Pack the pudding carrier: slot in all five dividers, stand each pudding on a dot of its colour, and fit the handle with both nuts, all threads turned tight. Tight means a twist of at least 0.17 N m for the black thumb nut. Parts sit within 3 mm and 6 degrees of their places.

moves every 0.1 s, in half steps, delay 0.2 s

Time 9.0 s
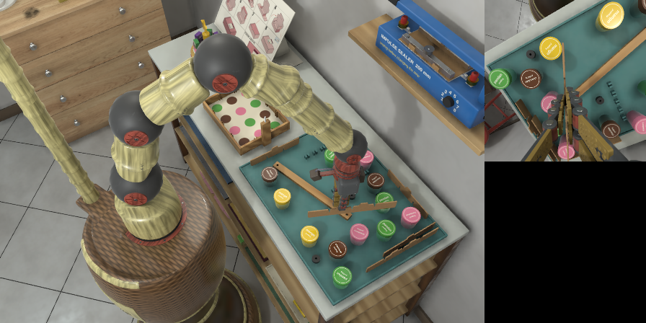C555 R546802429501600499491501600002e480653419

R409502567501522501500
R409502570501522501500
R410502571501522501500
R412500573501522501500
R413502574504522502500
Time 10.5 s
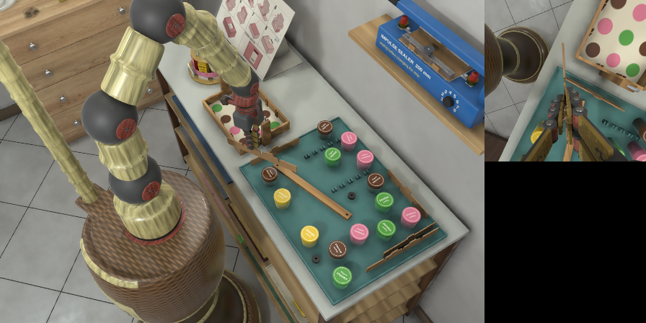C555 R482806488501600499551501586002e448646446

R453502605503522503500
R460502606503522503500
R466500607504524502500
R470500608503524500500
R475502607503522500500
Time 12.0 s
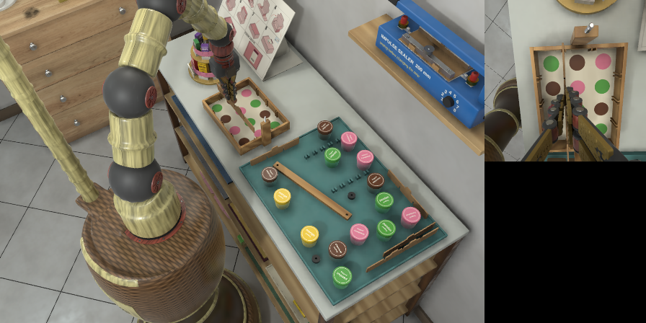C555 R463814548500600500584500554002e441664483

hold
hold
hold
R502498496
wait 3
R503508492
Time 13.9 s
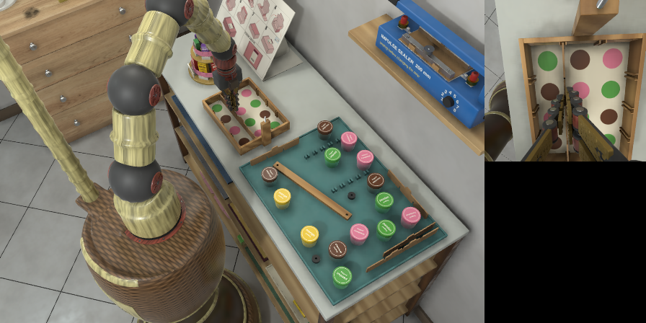C555 R464827546500600500584500554002e444672488

R500498497500500500510
R500498497500500500509
hold
hold
hold
hold
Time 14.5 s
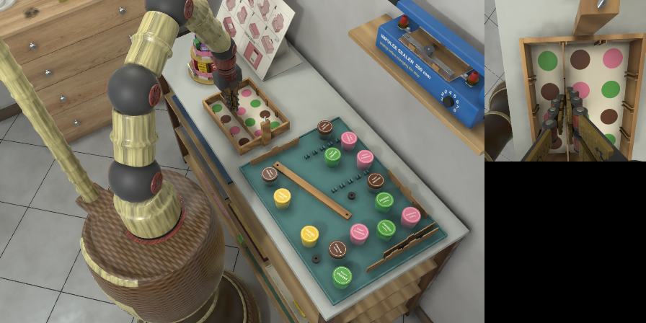C555 R464827546500600500584500554009e444672488

R500492497
R500474497
R500456494
R502442476500494500500
R504444449500488500500
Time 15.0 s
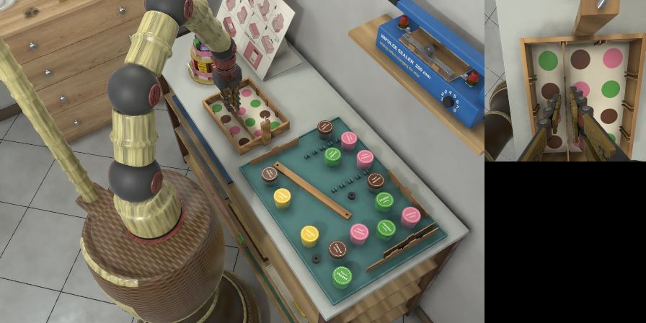C555 R464826546500600500584500554015e444671487

R509456420500482500500
R514474399500478500500
R520486387499476501500
R524490389497476500500
R531494390499476499500
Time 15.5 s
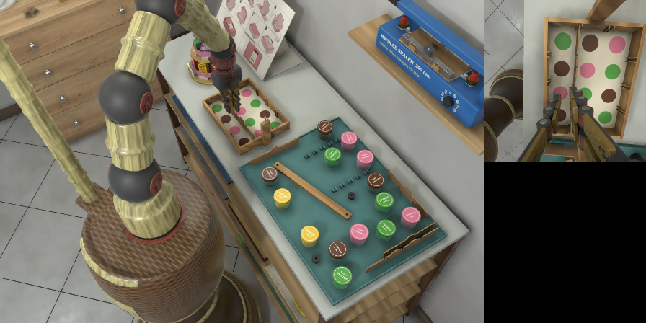C555 R466814531500600500577500564015e443659474

R537496393499476499500
R542498394497476500500
R547498395497476500500
R552498398499476499500
R558498401499476499500
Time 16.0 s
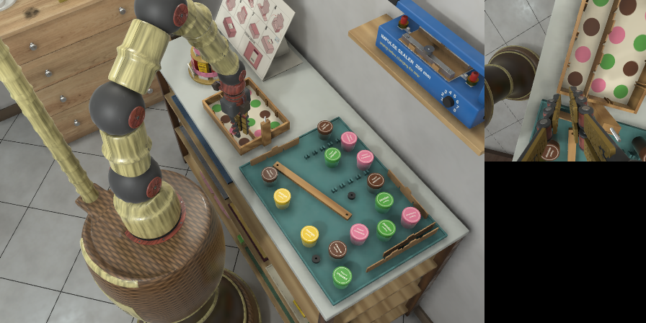C555 R474813503500600500561500579015e447652459

R563498404499476499500
R569498407499476499500
R572498410499476499500
R574498413496476498500
R579498417496476498500
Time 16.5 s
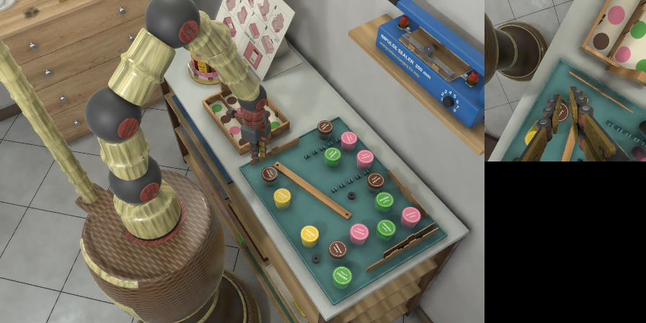C555 R490813479500600501542499591015e456650446

R581498420497476497500
R586498422499476499500
R587498423499476499500
R588498427497476497500
R588498427497476497500
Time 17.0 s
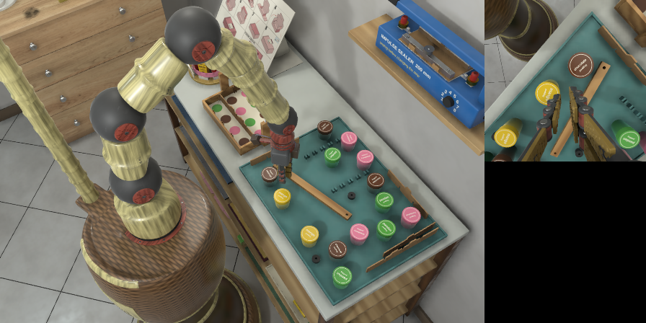C555 R510813458499600501522499598015e466652435

R588498430497476497500
R591496433497476497500
R592496434499476499500
R592496434499476499500
R592498434497476497500
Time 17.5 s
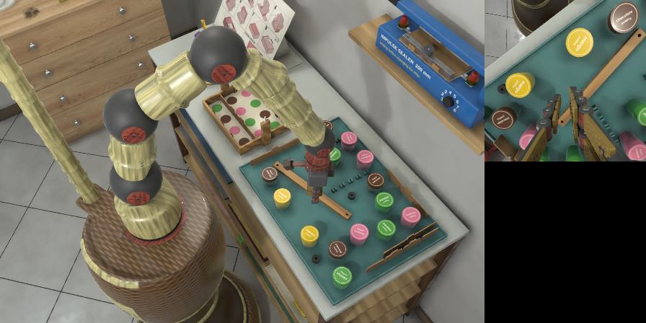C555 R534814440500600501500499600015e478656426

R589498434497476497500
R589496434499476499500
R589496434499476499500
R589496434499476499500
R587498434499476499500
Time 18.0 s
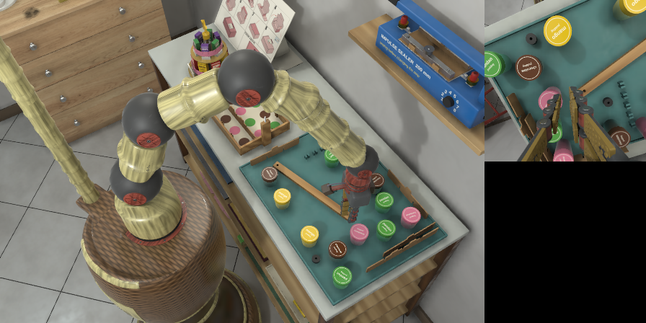C555 R558814423499600501478499598015e491664417

R579498441497478497500
R568502447497482497500
R555510456500484497500
R541518464500486497500
R525522477499490499500
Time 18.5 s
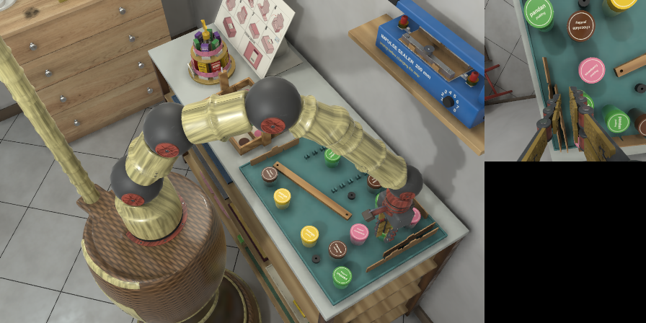C555 R580815407499600500459500591015e503674409

R512522489499494499500
R503512497
R497502500499498499500
hold
hold
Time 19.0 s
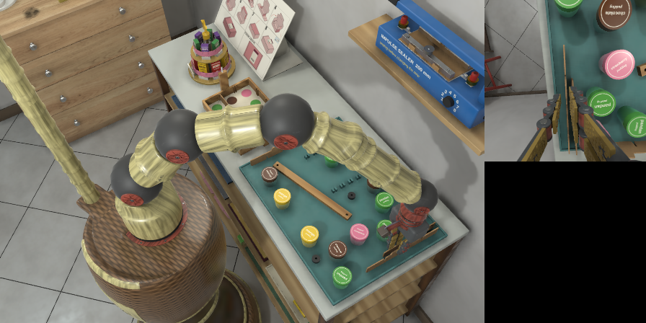C555 R587820402499600500452500588015e508681406

hold
hold
R496496501
hold
hold
hold
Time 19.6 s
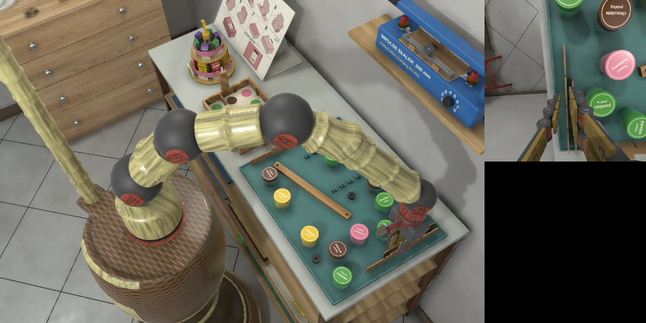C555 R587820402500600500451500587015e508681406

R496514501
R496530501
R496534501
R499522499
R496510498
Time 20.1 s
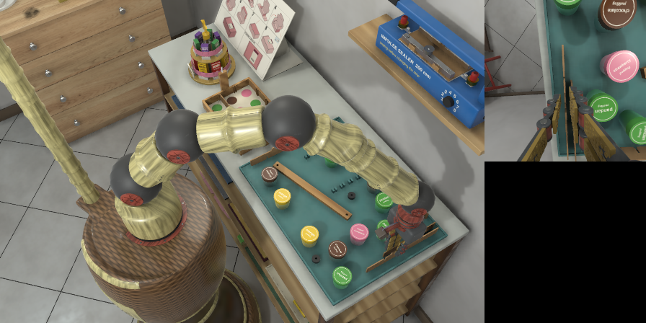C555 R587825402500600500451500587015e509683407

hold
R497494500
R497496500501500499485
hold
hold
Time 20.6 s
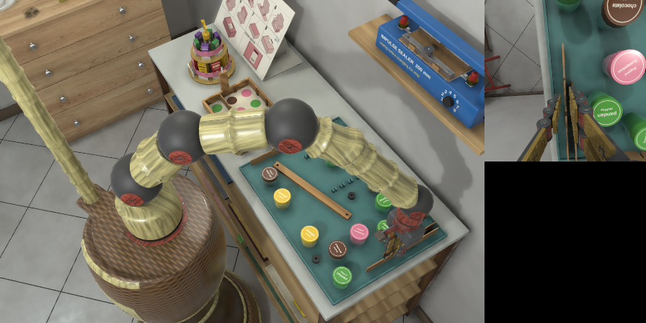C555 R587827402500600500451500587015e510685406

hold
hold
hold
hold
hold
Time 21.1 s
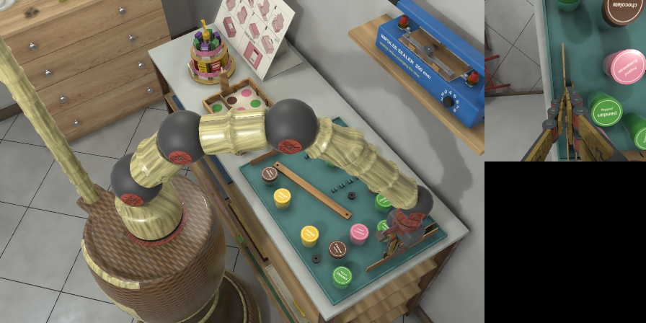C555 R587827402500600500451500587002e510685406

hold
hold
R497474500
R496450501500502500500
R496426507500508500500
R487418518500516500500
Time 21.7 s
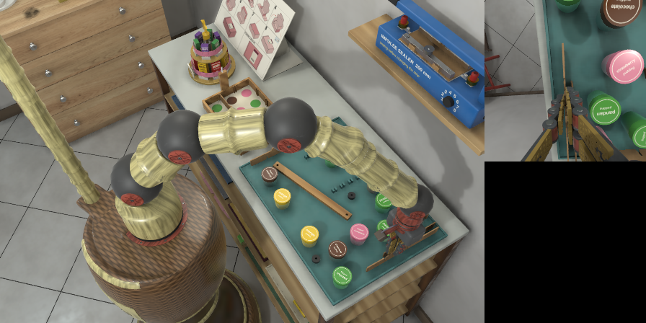C555 R587824402501600500451500587002e509684406

R482414542500520500500
R470422564500522503500
R462442585500524503500
R458462595501524501500
R454480599501524501500
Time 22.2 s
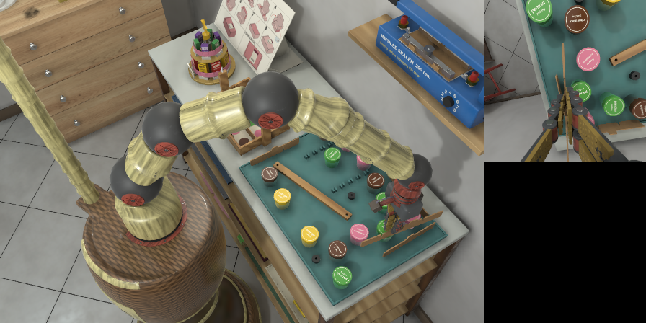C555 R581804415500600499468501595002e499668413

R451490599501524501500
R448498599501524501500
R448500599501524499500
R445500599501524499500
R444500598503524500500
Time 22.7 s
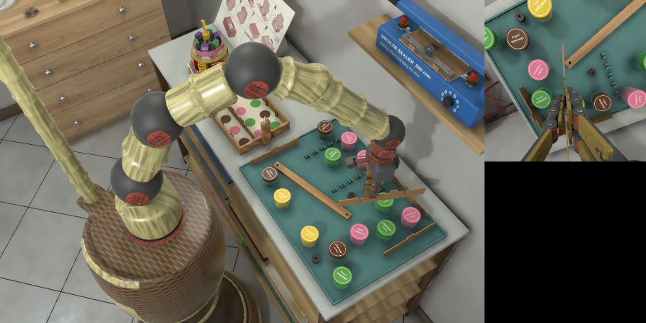C555 R569802441500600499489501599002e491663426

R442500596501522501500
R442500596501522501500
R442500596503524500500
R441502595503524500500
R437500593501524501500
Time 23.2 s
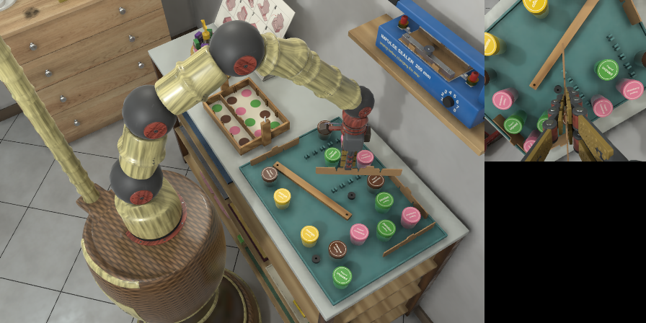C555 R556803464500600499508501600002e485660436

R435500592501524501500
R435500592503524500500
R434502590503522500500
R431500590501522501500
R431500590501524501500
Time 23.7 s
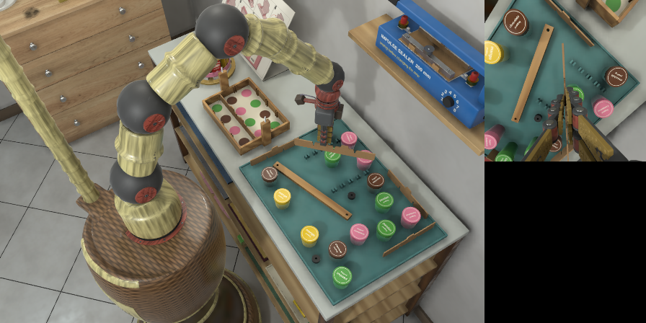C555 R538804491500600499532501595002e476659450

R430500589503524500500
R428502587503524500500
R427500586501524501500
R427500583501524501500
R426500582501524501500
